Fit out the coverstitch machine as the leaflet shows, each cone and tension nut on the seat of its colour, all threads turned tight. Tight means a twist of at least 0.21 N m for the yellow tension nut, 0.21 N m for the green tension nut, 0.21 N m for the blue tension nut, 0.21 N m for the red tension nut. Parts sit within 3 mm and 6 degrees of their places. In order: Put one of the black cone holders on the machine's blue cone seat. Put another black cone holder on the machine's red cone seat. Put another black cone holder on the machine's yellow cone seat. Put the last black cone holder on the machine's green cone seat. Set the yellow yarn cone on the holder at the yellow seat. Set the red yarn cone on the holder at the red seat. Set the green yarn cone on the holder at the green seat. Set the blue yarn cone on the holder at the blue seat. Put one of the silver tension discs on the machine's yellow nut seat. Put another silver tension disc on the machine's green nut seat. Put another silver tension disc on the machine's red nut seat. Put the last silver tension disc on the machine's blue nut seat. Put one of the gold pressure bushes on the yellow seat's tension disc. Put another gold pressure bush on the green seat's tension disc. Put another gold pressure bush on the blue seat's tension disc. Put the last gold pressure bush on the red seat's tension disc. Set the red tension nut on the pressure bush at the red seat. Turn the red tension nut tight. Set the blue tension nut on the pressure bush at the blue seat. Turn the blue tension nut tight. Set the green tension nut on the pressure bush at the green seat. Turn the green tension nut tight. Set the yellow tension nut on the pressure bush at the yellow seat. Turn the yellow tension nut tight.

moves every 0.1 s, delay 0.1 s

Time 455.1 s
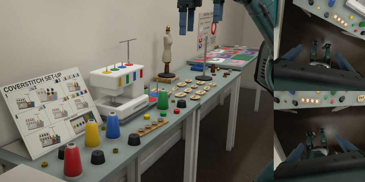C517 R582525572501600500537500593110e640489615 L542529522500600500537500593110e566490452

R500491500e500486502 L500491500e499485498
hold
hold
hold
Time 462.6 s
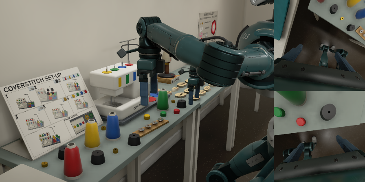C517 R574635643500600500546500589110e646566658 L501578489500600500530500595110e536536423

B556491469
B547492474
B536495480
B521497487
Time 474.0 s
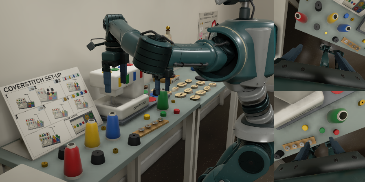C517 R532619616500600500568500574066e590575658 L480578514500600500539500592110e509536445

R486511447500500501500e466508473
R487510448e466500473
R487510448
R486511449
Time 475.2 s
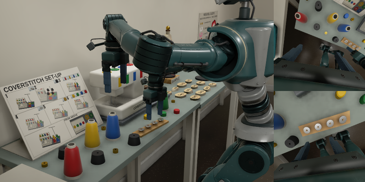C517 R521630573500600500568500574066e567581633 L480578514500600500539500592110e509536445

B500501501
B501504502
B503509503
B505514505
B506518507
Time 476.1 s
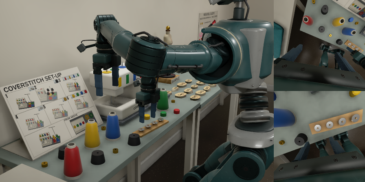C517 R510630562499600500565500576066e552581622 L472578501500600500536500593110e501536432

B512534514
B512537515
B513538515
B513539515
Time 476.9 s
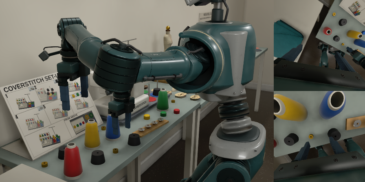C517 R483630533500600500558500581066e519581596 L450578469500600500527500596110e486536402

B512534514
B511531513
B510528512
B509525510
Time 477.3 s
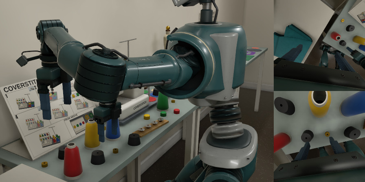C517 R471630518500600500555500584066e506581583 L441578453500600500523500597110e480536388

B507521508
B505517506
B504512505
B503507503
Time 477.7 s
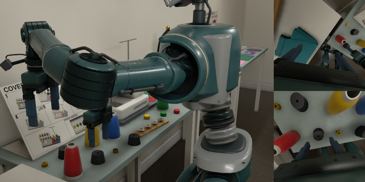C517 R465630510500600500553500585066e499581576 L436578444500600500521500598110e477536381

hold
hold
hold
hold
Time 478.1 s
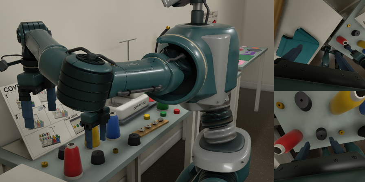C517 R464630509500600500553500585066e498581576 L436578443500600500521500598110e476536380

hold
R500506502
R499512503
R499514504500501499500
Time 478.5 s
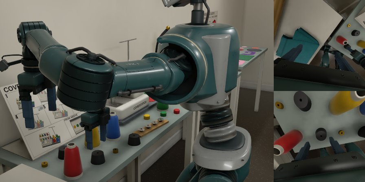C517 R464632509500600500553500585066e498581576 L436578443500600500521500598110e476536380

R499513504
R500508503
R500503501
hold
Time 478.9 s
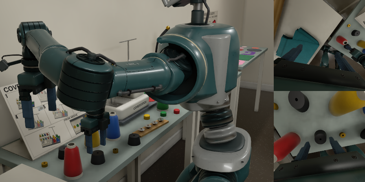C517 R464636510500600500553500585066e500583577 L436578443500600500521500598110e476536380

hold
R500500500
hold
R499500500
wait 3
R501503501500500500493
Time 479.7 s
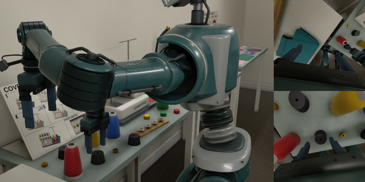C517 R463636510500600500553500585066e499583576 L436578443500600500521500598110e476536380

R502508502
R503514502
R503518502
R502516501
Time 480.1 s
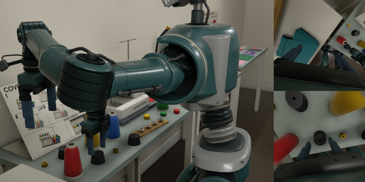C517 R464639511501600500553500585059e500584577 L436578443500600500521500598110e476536380

R500511501
R500505500
R500502500
hold
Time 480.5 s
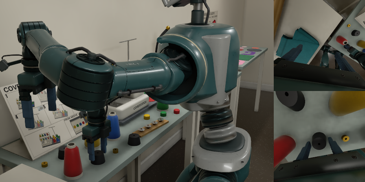C517 R465644511500600500553500585059e501586577 L436578443500600500521500598110e476536380

R500500500500500500493
hold
hold
R500500500500500500493
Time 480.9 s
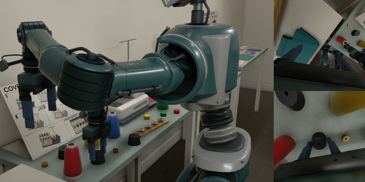C517 R465644511500600500553500585052e501586577 L436578443500600500521500598110e476536380

hold
R500500500500500500493
hold
R500500500500500500493
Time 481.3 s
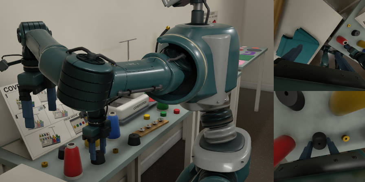C517 R465644511500600500553500585047e501586577 L436578443500600500521500598110e476536380

R500500500500500500504
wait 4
R500494500
R500486501
R503473505
R507465511
R514466524500502500500e508491526
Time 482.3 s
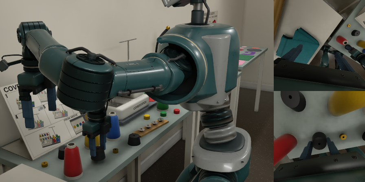C517 R465637513500600500553500585047e501582580 L436578443500600500521500598110e476536380

R521475535500504500500
R526485542500504500500
R528489546501504500500
R529492546501504499500
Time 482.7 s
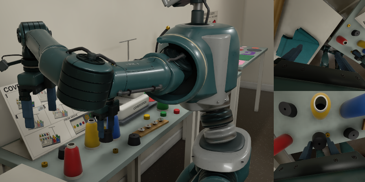C517 R474627527499600500557501582047e510580597 L436578443500600500521500598110e476536380

R529493546500504499500
R528493546500503499500
R528493546500503499500
R528493545500504500500
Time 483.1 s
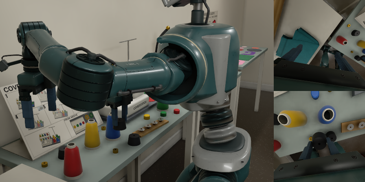C517 R487623547500600500561500579047e528575613 L436578443500600500521500598110e476536380

R528492546501504500500
R528492547501503499500
R528492547500503499500
R528493545500504500500
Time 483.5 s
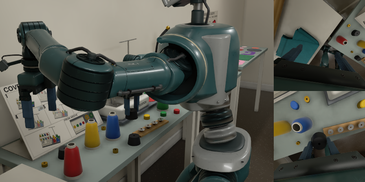C517 R499620566500600500565500576047e551566624 L436578443500600500521500598110e476536380

R528492545500504500500
R528492546501504500500
R529492547501504499500
R529493547500503499500
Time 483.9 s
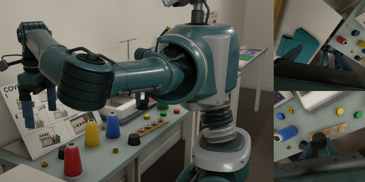C517 R510617585500600500570500572047e576554626 L436578443500600500521500598110e476536380

R528492546500503500500
R528492546501504500500
R528492546501504500500
R528492545500504499500
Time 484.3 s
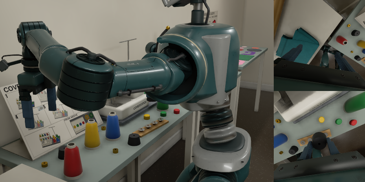C517 R523614605500600500573500568047e596541620 L436578443500600500521500598110e476536380

R528492546500504499500
R528492546500503500500e525486483
R529492546500503500500
R528492546501504500500
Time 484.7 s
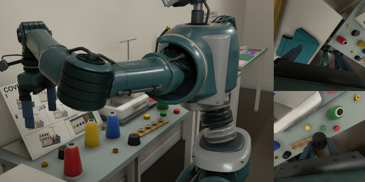C517 R534610624500600500577500564047e607534612 L436578443500600500521500598110e476536380

R527492546501504499500
R521492548500505499500
R513493550500505500500
R498494549501505500500
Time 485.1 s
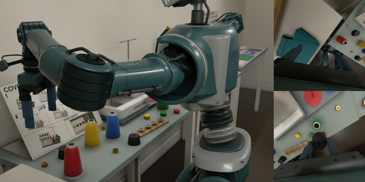C517 R544607642500600500580500559047e609532610 L436578443500600500521500598110e476536380

R484496547501504500500
R469498541500504500500
R460499535500504500500
R456500530501503500500
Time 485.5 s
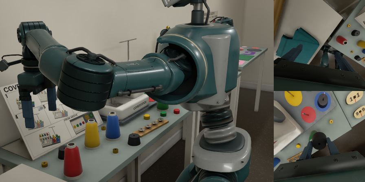C517 R537605663500600499585500553047e595542621 L436578443500600500521500598110e476536380

R456501526501503500500
R464507520501503500500
R474514514
R487517508501501500500
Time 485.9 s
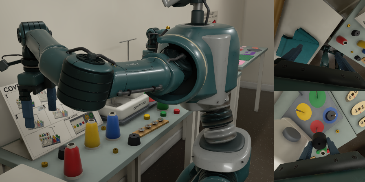C517 R521607673500600500587500550047e578552626 L435578443500600500521500598110e476536380

R495515503
R499509501
hold
hold
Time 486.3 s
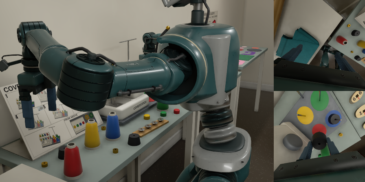C517 R519612675500600500587500550047e576553626 L436578443500600500521500598110e476536380

hold
R500502499
R500505498
R500506499
R500505500
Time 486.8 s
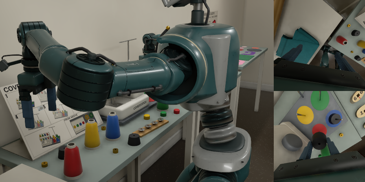C517 R519614674500600500587500550047e576553626 L436578443500600500521500598110e476536380

R500506501
R499507502
R499506501
R500505500
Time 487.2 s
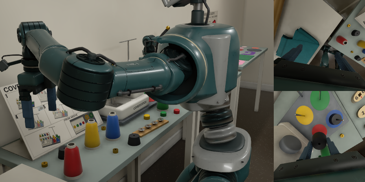C517 R518616675500600500587500549047e576554626 L436578443500600500521500598110e476536380

hold
hold
hold
R500505500
R500511500
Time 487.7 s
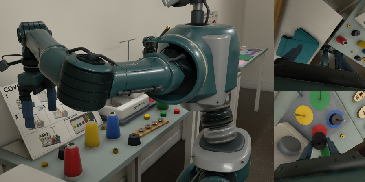C517 R519617675500600500587500550047e576554626 L436578443500600500521500598110e476536380

R500520500
R500527500e496504500
R499531500e492505501
R499531500
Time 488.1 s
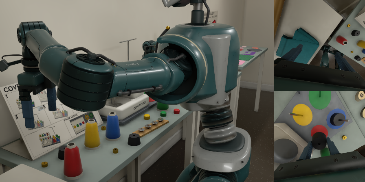C517 R519625675500600500587500550047e574556626 L436578443500600500521500598110e476536380

R500527500
R500522500
R500515500
R500511500500500500512
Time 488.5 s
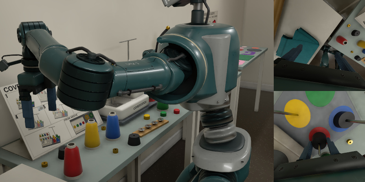C517 R519637675500600500587500549047e571559626 L436578443500600500521500598110e476536380

hold
R500502500
hold
hold
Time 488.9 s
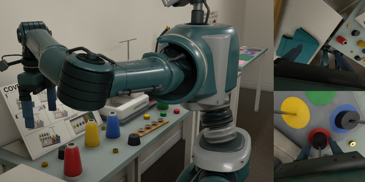C517 R518639675500600500587500549059e571560626 L436578443500600500521500598110e476536380

hold
R500493500
R501486499
R505477497
R511471493500499500507
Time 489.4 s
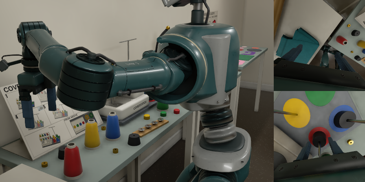C517 R519634674500600500587500549059e573558626 L436578443500600500521500598110e476536380

R522466487500498500500
R530465481500497500500
R533465476500497500500
R531466473499497500500
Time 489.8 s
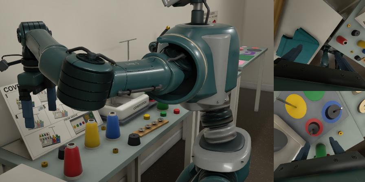C517 R530619667500600501585500552066e589546623 L436578443500600500521500598110e476536380

R523469466499497500500
R512473458499497499500
R496482453499496499500
R484489451499495500500
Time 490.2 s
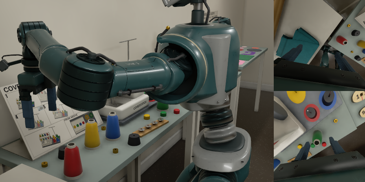C517 R536609653500600501583499556066e599537618 L436578443500600500521500598110e476536380

R476496452499495500500
R473500453500496500500
R470501453500496500500
R470500454499496500500
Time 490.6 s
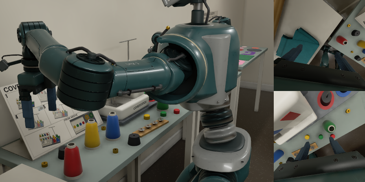C517 R524607630500600501579499562066e597538619 L436578443500600500521500598110e476536380

R471500454499497500500
R471501454499497500500
R471501454500496501500
R471500454500496501500
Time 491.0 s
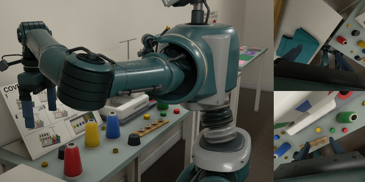C517 R512607611500600500575499566066e586548624 L436578443500600500521500598110e476536380

R471500454500496500500e457526509
R470500454499496500500
R469500454499496500500
R470502454499497500500
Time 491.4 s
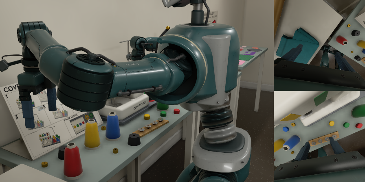C517 R499607591500600500571500570066e565559627 L436578443500600500521500598110e476536380

R469502456500497500500
R467502457500496500500
R466503458500496500500
R465503458499496501500e447508480
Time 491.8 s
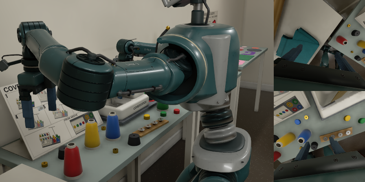C517 R486608573501600500567499574066e541568621 L436578443500600500521500598110e476536380

R464503459499496501500e450500479
R463504460500496500500e451498476
R463505462500497500500e454496473
R461505462500497501500e457493471
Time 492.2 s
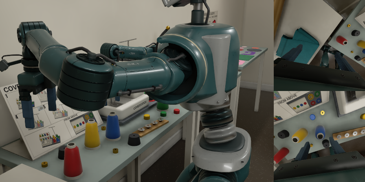C517 R470610556501600500563499577066e520567611 L436578443500600500521500598110e476536380

R460504463500496501500
R461505464499496500500
R461505464499496500500
R461506464500496501500
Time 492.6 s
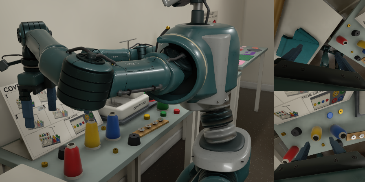C517 R453612541501600500559499581066e503566596 L436578443500600500521500598110e476536380

R461509464500496501500
R461514465499495501500
R466523469499496501500
R472534474
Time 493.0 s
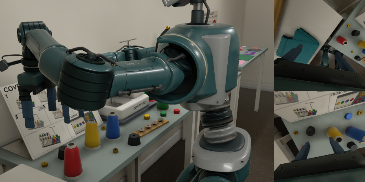C517 R438618526501600500554500584066e492565577 L436578443500600500521500598110e476536380

R481541483500499500500
R488542491
R495533497
R499521499
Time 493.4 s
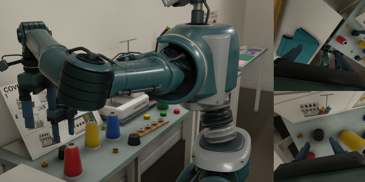C517 R432634521501600500553499585066e491571566 L436578443500600500521500598110e476536380

R500510500
hold
hold
hold
R500504501500500500493
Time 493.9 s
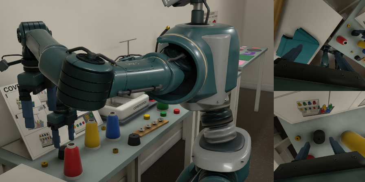C517 R432636521501600500553500585066e491572566 L436578443500600500521500598110e476536380

R500509500
R500515500
R500517499
R500516500
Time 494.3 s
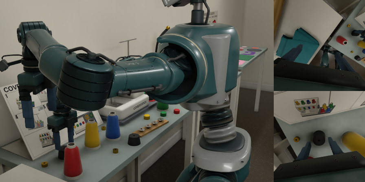C517 R432641521501600500553500585059e492574564 L436578443500600500521500598110e476536380

R500511500
hold
hold
R500500500
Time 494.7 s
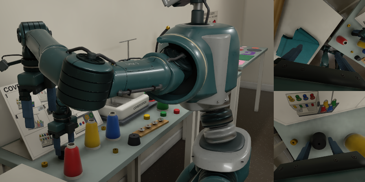C517 R432644521501600500553500585059e492575563 L436578443500600500521500598110e476536380

R500500500500500500493
hold
hold
R500500500500500500493
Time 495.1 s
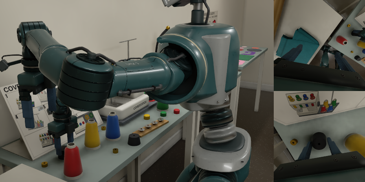C517 R432644521501600500553500584052e492575563 L436578443500600500521500598110e476536380

hold
R500500500500500500493
hold
R500500500500500500493
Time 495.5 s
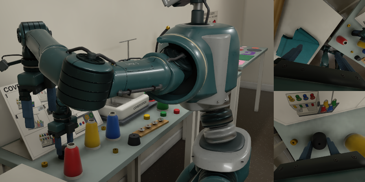C517 R432645521501600500553500584047e492575563 L436578443500600500521500598110e476536380

R500500500500500500504
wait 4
R500494500
R500485500
R500471500
R501460501
R506453504e499484518
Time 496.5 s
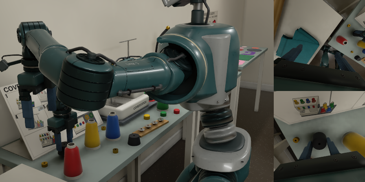C517 R432636521500600500553500585047e491570567 L436578443500600500521500598110e476536380

R514451508500501500500
R524455515500502500500
R532461520500502500500
R539472524500502499500
